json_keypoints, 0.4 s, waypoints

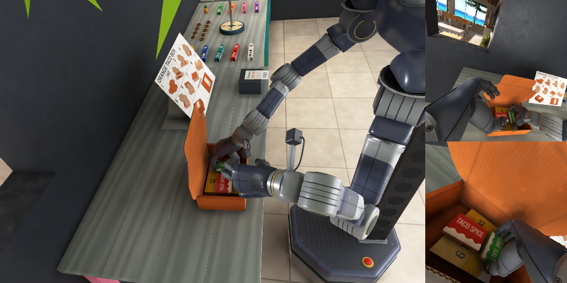R 532 90 38, 0 0 -100, 100 -1 0, 65, tips 16 7 125, 21 88 126, 4 88 125, -12 86 122, -28 84 109. L 442 312 319, 13 -81 -57, -99 -17 1, 48, tips 14 -15 124, 24 -78 125, 6 -79 125, -10 -41 67, -21 -39 60. Base. Camera 404 780 874, 16 -69 -70, -99 -11 -12
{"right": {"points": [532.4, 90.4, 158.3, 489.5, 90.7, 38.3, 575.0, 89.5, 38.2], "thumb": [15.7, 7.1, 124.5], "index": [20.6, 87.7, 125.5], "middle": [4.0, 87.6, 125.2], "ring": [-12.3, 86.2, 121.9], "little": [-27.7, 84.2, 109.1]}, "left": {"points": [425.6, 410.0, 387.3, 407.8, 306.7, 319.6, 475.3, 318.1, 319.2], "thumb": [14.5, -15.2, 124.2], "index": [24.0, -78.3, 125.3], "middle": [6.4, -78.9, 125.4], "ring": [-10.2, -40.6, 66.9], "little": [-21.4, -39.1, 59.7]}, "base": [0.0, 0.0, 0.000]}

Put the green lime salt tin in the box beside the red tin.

{"right": {"points": [532.4, 90.5, 157.9, 484.3, 91.1, 37.9, 580.5, 89.7, 37.9], "thumb": [15.5, 1.3, 124.5], "index": [20.7, 93.1, 125.5], "middle": [4.0, 94.0, 125.3], "ring": [-12.5, 92.5, 122.0], "little": [-26.8, 87.7, 109.1]}, "left": {"points": [425.6, 409.8, 387.4, 407.9, 306.5, 319.6, 475.3, 317.9, 319.2], "thumb": [14.7, -15.8, 124.2], "index": [24.0, -78.0, 125.3], "middle": [6.3, -78.1, 125.3], "ring": [-10.3, -40.7, 66.7], "little": [-20.7, -39.1, 59.2]}}
